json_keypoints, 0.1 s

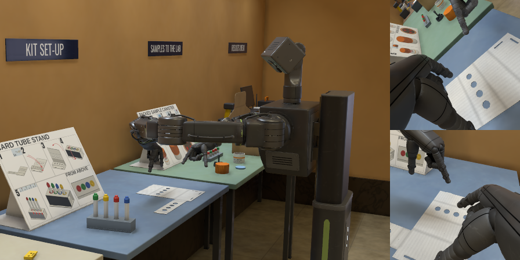R 449 -71 122, 0 59 -81, 100 0 0, 61, tips 13 -11 103, 13 89 104, 6 37 63, -8 34 55, -18 33 50. L 569 31 115, 0 -1 -100, 0 100 -1, 61, tips 13 11 103, 13 -89 104, 6 -37 63, -9 -34 56, -18 -33 50. Base. Camera -376 1854 605, 39 -91 -16, -92 -40 2
{"right": {"points": [449.5, -141.9, 219.3, 409.0, -71.3, 122.3, 489.8, -71.4, 122.2], "thumb": [12.7, -10.6, 103.2], "index": [13.0, 88.9, 103.9], "middle": [5.5, 36.7, 62.7], "ring": [-8.2, 33.8, 55.5], "little": [-18.3, 33.0, 49.9]}, "left": {"points": [569.5, 32.7, 235.0, 569.5, 71.8, 114.6, 569.3, -9.0, 115.4], "thumb": [12.7, 10.6, 103.2], "index": [13.1, -88.9, 103.9], "middle": [5.5, -36.6, 62.7], "ring": [-8.7, -33.6, 56.0], "little": [-18.4, -32.9, 50.2]}, "base": [0.0, 0.0, 0.000]}

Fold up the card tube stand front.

{"right": {"points": [449.1, -142.0, 215.7, 411.1, -71.5, 118.7, 487.0, -71.5, 118.6], "thumb": [12.7, -5.6, 104.2], "index": [13.1, 84.9, 104.9], "middle": [5.6, 36.7, 62.6], "ring": [-8.1, 33.4, 55.4], "little": [-18.2, 33.0, 49.8]}, "left": {"points": [570.2, 33.1, 231.3, 570.1, 72.3, 110.8, 570.0, -8.7, 111.7], "thumb": [12.6, 10.3, 103.3], "index": [13.2, -89.0, 104.2], "middle": [5.6, -36.6, 62.6], "ring": [-8.8, -33.7, 55.9], "little": [-18.0, -33.0, 50.7]}, "base": [-0.2, 0.2, 0.000]}
